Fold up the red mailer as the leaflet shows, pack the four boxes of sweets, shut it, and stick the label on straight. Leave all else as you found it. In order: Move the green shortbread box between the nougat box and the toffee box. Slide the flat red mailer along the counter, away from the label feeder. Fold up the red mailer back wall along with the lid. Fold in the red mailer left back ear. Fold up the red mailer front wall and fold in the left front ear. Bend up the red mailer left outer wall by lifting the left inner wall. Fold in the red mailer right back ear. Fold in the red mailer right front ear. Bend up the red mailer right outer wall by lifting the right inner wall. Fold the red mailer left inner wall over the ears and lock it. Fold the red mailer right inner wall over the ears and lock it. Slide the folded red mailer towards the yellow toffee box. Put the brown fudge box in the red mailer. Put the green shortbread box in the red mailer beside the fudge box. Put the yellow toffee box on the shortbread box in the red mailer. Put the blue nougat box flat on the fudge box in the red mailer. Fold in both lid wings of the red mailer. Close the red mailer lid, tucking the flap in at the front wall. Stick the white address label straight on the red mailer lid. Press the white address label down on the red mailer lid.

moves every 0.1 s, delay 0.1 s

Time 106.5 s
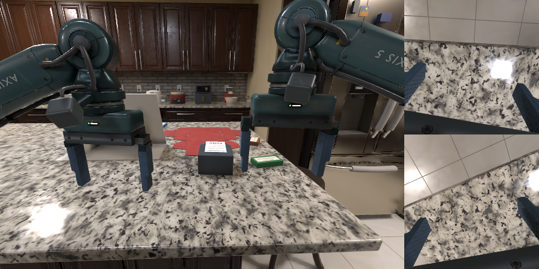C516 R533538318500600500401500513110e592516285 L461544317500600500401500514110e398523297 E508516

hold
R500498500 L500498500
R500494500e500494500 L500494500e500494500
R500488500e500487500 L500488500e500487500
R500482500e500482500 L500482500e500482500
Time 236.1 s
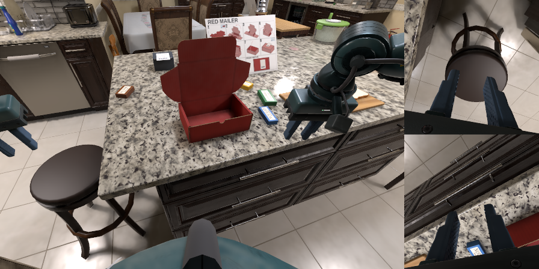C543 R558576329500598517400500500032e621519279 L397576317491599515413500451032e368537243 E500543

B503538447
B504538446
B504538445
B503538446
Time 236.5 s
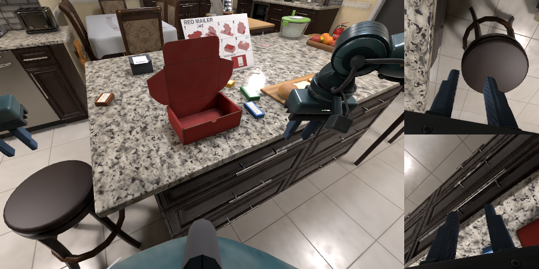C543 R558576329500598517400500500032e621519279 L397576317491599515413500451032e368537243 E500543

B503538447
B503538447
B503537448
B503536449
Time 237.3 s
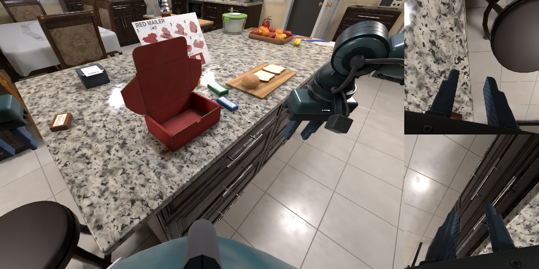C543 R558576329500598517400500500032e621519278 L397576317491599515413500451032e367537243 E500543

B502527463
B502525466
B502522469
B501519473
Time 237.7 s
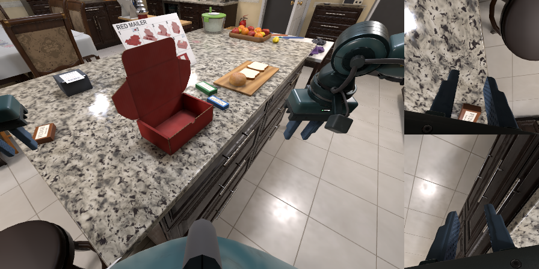C543 R558576329500599517400500500032e621519278 L397576317491599515413500451032e367537244 E500543

B501516477
B501513481
B500510486
B500507490
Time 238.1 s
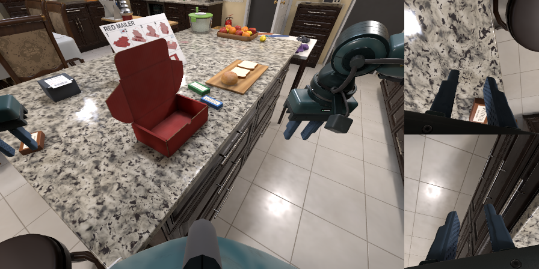C543 R558576329500599517400500500032e620519277 L397576317491599515413500451032e367537245 E500543

B500504494
hold
hold
hold
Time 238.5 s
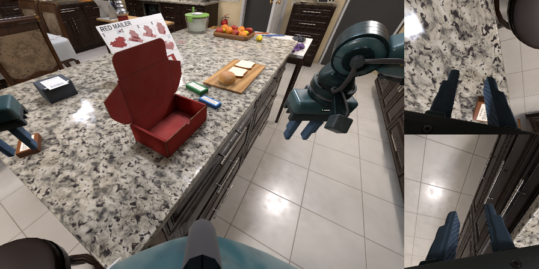C543 R558576329500599517400500500032e620519276 L397576317491599515413500451032e366537245 E500543

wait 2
E506500
E528499
E560498
E592498
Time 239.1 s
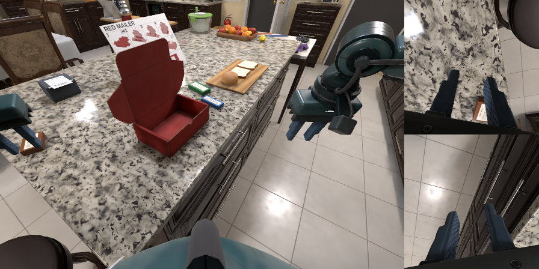C543 R564576325501599517400500507032e623519269 L402576323492599515410500456032e367537254 E504543

E615498
E623497
E615497
E591498
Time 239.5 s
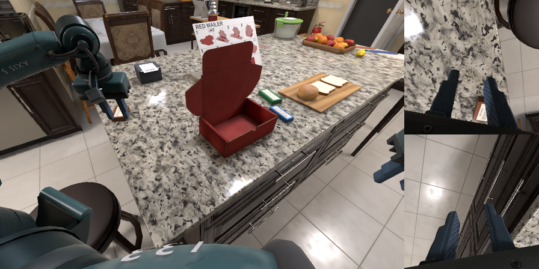C542 R597576291508599515411500546032e628519216 L449576355499599517400500496032e388538305 E527542

E556499
hold
hold
hold
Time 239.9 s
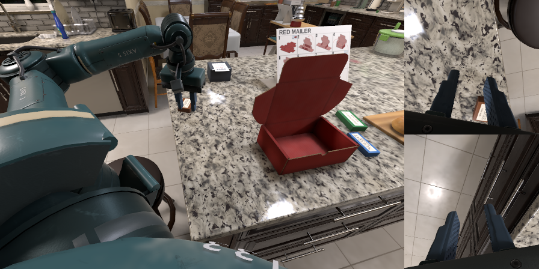C542 R611576258512599512430500572032e617519176 L490576365505599516404500528032e417538337 E546542

hold
hold
hold
L497506517500500500514
L494511535500499500527
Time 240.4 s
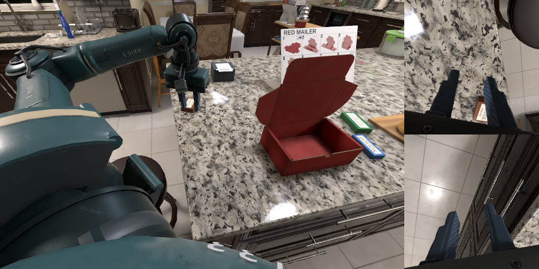C542 R611576257512599512431500572032e616519176 L491576366505599516404500529032e418538337 E546542

L493514541
L493513540501499500529
L493513540501499500500
L494513541501499500525
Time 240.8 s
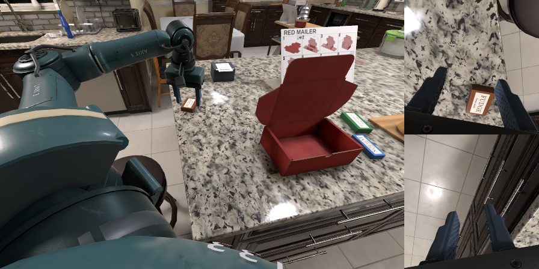C542 R611576257512599512431500572032e617519176 L488582383505599516404500527066e420538339 E546542

L494513541
L493513541501499500521
L493513540
L494512537501499500500
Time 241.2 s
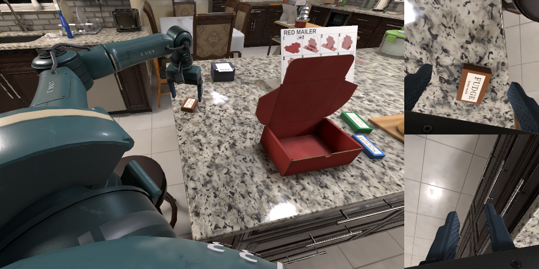C542 R611576257512599512431500572032e617519176 L485588401504599516403500526099e426538342 E546542

L496507523
L499502508
hold
hold
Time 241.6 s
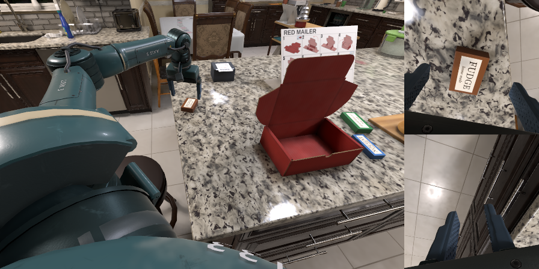C542 R611576257512599512431500572032e617519176 L484590409504598517403500525100e431539345 E546542

L503512511500500500489
L505523521500499500482
Re500500500 L506527520e521503508
L504525515500500500488
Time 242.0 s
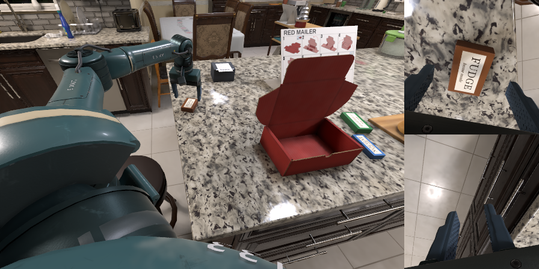C542 R611576257512599512431500572032e616519176 L486599416504599516403500524082e438540348 E546542

L503523509
L502522505
L501513503
hold
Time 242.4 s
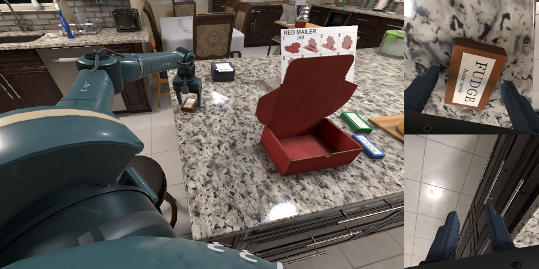C542 R611576257512599512431500572032e616519176 L487607418504599516403500524079e441542349 E546542

hold
L500500500501500500460
L500500500500500500460
L500500500500500500460
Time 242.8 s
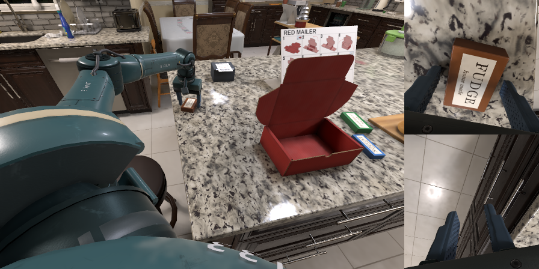C542 R611576257512599512431500572032e616519176 L487607419504598517403500524071e441542349 E546542

L500500500500500500460
L500500500500500500460
L500500500500500500490
L500500500500500500490
L500500500500500500490
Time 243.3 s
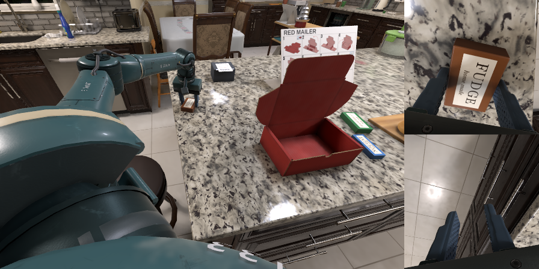C542 R611576257512599512431500572032e617519176 L487607419504598517403500524054e441542349 E546542

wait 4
L500484499
L500470496
L501466485
L501471473
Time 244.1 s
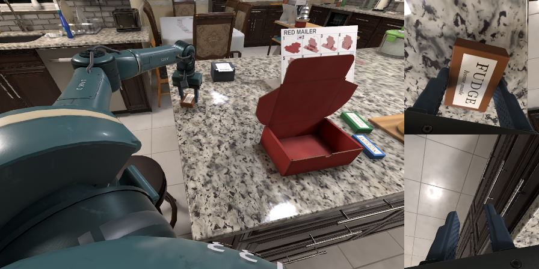C542 R611576257512599512431500572032e616519176 L487599417505598517403500524054e440541349 E546542

L502476460
L503479451499501500500
L503480447
L503480446499501500500
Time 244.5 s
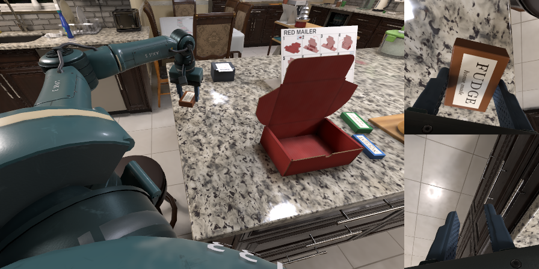C542 R611576257512599512431500572032e617519176 L488587396504598518403500525054e426538342 E546542

L504480445
L504480445499501500500
L503481446
L503482450499501500500
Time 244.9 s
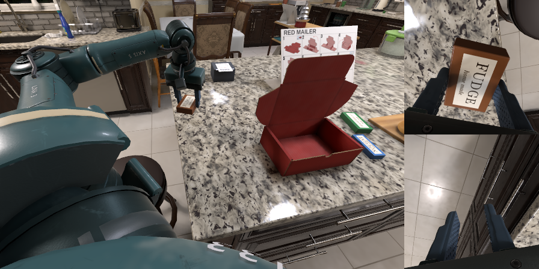C542 R611576257512599512431500572032e616519176 L489579375504598518404500526054e419538338 E546542

L502489468
hold
hold
L500500500
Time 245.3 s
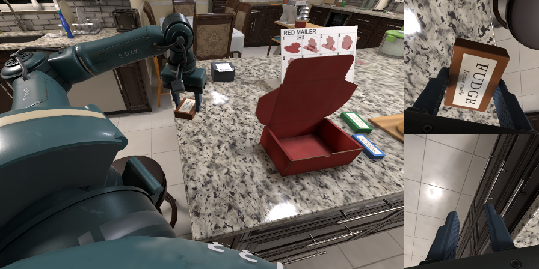C542 R611576257512599512431500572032e616519176 L489576364504598517404499527054e417538336 E546542

L504500497
L525501486500496499500
L548503474500491500500e538488524
L558503468500490500500
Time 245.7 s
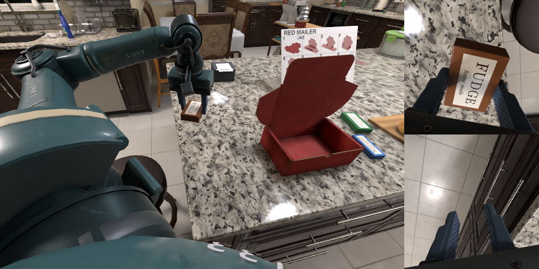C542 R611576257512599512431500572032e617519176 L500577358503598517402500521054e425536342 E546542

L559503467500490500500
L558504466499489499500
L558504467500489499500
L558504471500490499500
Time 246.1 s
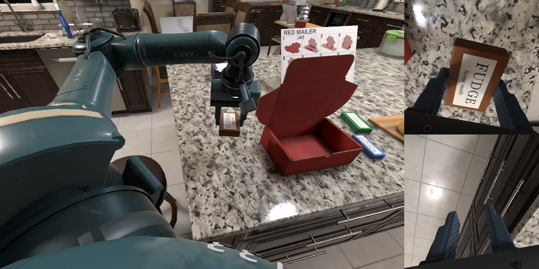C542 R611576257512599512431500572032e617519176 L522578345501599517400499506054e445532350 E546542

L558504477500490499500e564492502
L557504487500490499500
L557503498500491499500
L558504511500492499500
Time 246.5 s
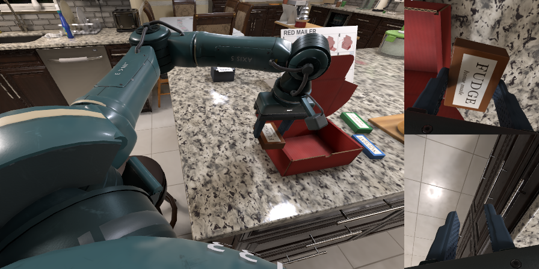C542 R611576257512599512431500572032e617519176 L550580337498599517401499490054e481529350 E546542

L556505521501493499500
L547511523501494499500
L536519521501496499500
L519531516501498499500
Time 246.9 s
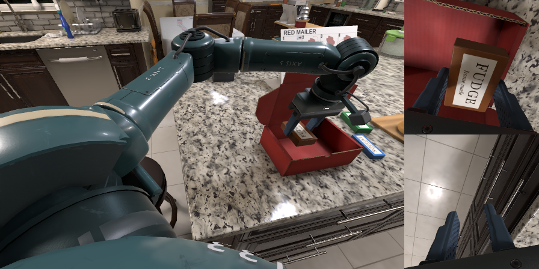C542 R611576257512599512431500572032e616519176 L570584345496599517402500481054e496531345 E546542

L505540510
L499540507
L498535506500500500500
L498527503
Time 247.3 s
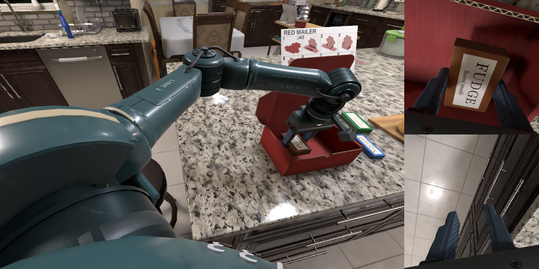C542 R611576257512599512431500572032e617519176 L573600348497598517402500480054e501538343 E546542

L499518501
L500509500
hold
L500501500
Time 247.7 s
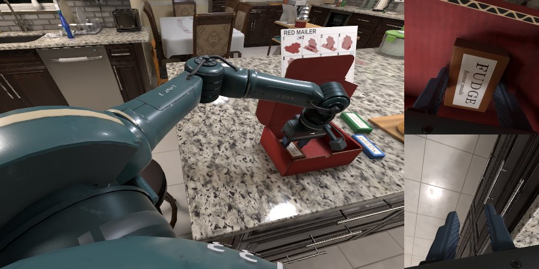C542 R611576257512599512431500572032e617519176 L573606349496599517402500480054e501542343 E546542

hold
L500501500500500500517
hold
L500501500
hold
L500497500
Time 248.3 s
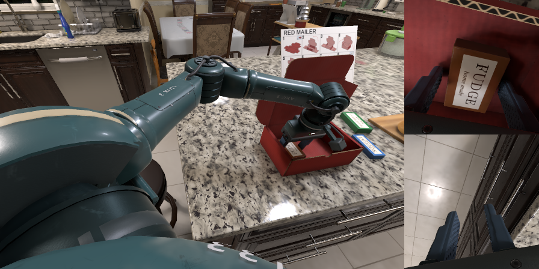C542 R611576257512599512431500572032e616519176 L573607349496599517402500480071e501543343 E546542

L501483497
L501466493
L501453490
L498450489500501500500
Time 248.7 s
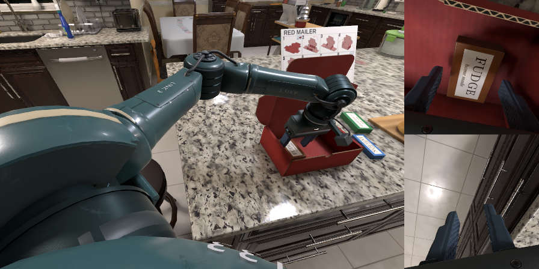C542 R611576257512599512431500572032e616519176 L573599347497599517402500480071e501539343 E546542

L484459488499510500500
L466472488498521501500
L451483487498529501500
L442489486498533500500e440494516
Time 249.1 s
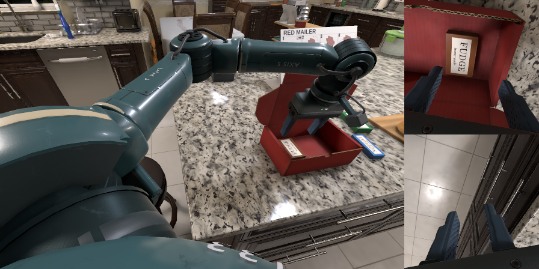C542 R611576257512599512431500572032e616519176 L565582342499599516400500496071e492531346 E546542

L439491486499535500500
L438491485500536501500
L438491486501536501500
L442493487501533500500
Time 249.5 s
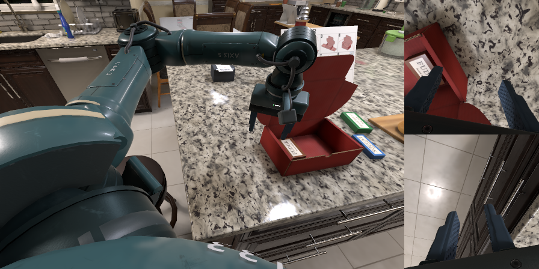C542 R611576257512599512431500572032e617519176 L540576336508599515411501546071e465530352 E546542

L464496491500521500500
hold
L500500500
hold
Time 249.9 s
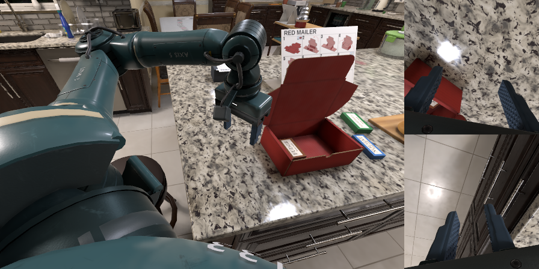C542 R611576257512599512431500572032e617519176 L524574332513598512431500572071e447531350 E546542

hold
hold
hold
B500498502
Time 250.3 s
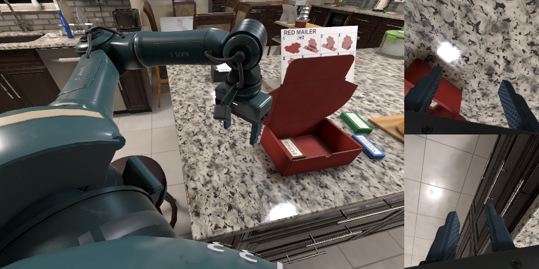C542 R611576257512599512431500572032e617519176 L524574332513598512431500572071e447531350 E546542

B501496505
B501494507
B501492509
B502490511
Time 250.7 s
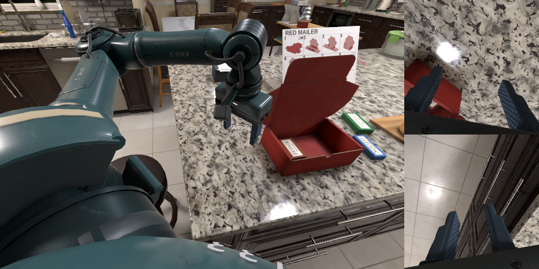C542 R611576257512599512431500572032e617519176 L524574332513598512430500572071e447531350 E546542

B502488513
B502486515
B503485518
B503483520
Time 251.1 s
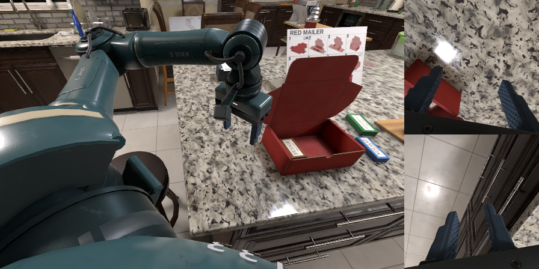C542 R611576257512599512431500572032e616519176 L524574332513598512430500572071e447531350 E546542

B503481522
B504479524
B504478526
B504476527
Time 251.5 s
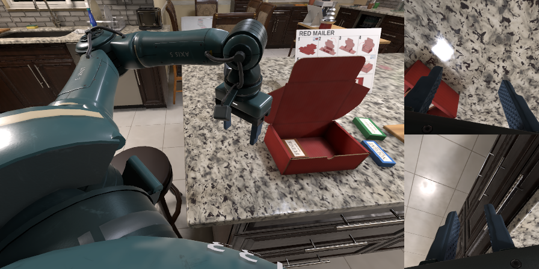C542 R611576257512599512431500572032e617519176 L524574332513598512430500572071e447531350 E546542

B505474529
B505473531
B505472533
B506470535
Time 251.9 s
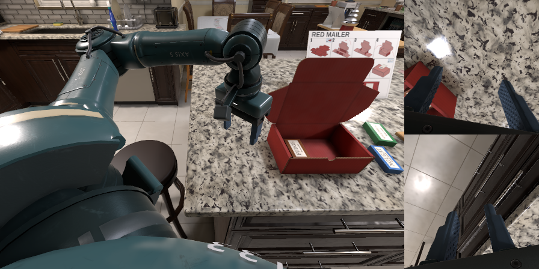C542 R611576257512599512431500572032e616519176 L524574332513598512430500572071e447531350 E546542

B506468536
B506467537
B506467538
B507466540
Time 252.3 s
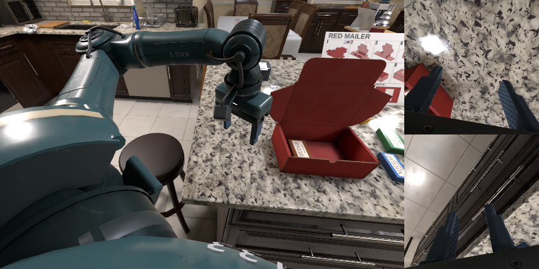C542 R611576257512599512431500572032e616519176 L524574332513598512430500572071e447531350 E546542

B507465541
B507464542
B507463542
B508462543
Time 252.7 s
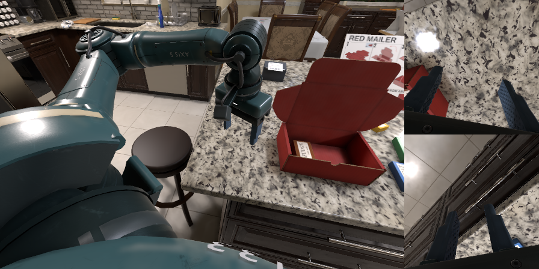C542 R611576257512599512431500572032e616519176 L524574332513598512430500572071e447531350 E546542

B508461544
B508461545
B507461545
B508461546
